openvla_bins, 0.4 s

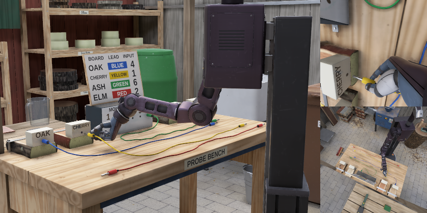R -252 106 1692, -97 22 -6, 18 91 36, 2, tips 15 30 104, 13 52 105, 6 38 52, -8 36 47, -18 35 43. Base. Camera 478, 0 -98 -19

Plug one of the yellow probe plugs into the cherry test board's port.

127 127 130 126 128 126 0 128 128 128 128 128 128 128 128 128 128 128 128 128 128 128 128 128 128
